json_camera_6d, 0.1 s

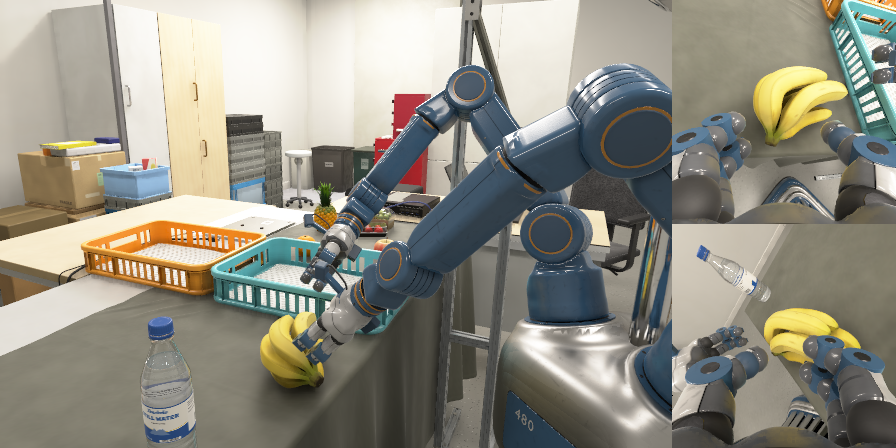R -38 100 948, -49 72 -50, -22 45 87, 30, tips 0 -26 114, 15 27 116, -15 27 116. L -22 175 805, -57 51 65, 44 -48 76, 69, tips 0 47 116, 15 -45 117, -15 -45 117. Camera 516, 0 -96 -26
{"right": {"position": [-0.038, 0.100, 0.948], "rotation": [-0.844, -0.534, 0.059, -0.223, 0.448, 0.866], "gripper": 0.030, "thumb": [0.000, -0.026, 0.114], "index": [0.015, 0.027, 0.116], "middle": [-0.015, 0.027, 0.116]}, "left": {"position": [-0.022, 0.175, 0.805], "rotation": [-0.697, -0.715, -0.051, 0.438, -0.481, 0.760], "gripper": 0.069, "thumb": [0.000, 0.047, 0.116], "index": [0.015, -0.045, 0.117], "middle": [-0.015, -0.045, 0.117]}}

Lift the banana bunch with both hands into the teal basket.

{"right": {"position": [-0.071, 0.106, 0.925], "rotation": [-0.896, -0.440, 0.057, -0.183, 0.483, 0.856], "gripper": 0.034, "thumb": [0.000, -0.030, 0.116], "index": [0.015, 0.028, 0.117], "middle": [-0.015, 0.028, 0.117]}, "left": {"position": [-0.014, 0.179, 0.827], "rotation": [-0.761, -0.640, -0.104, 0.296, -0.486, 0.822], "gripper": 0.070, "thumb": [0.000, 0.047, 0.116], "index": [0.015, -0.045, 0.118], "middle": [-0.015, -0.045, 0.118]}}
